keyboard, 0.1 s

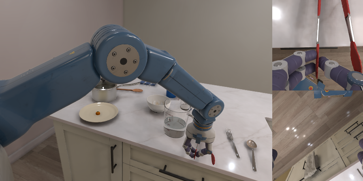R 306 187 82, 0 100 0, -50 0 87, 126, tips 0 -75 146, 12 74 147, -12 74 147. L 237 459 487, 9 98 19, 89 0 -45, 0, tips 0 8 145, 12 -8 146, -12 -8 146. Camera 1429, 1 40 92, 100 -3 0

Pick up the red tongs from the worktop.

L> a14 s4 e3
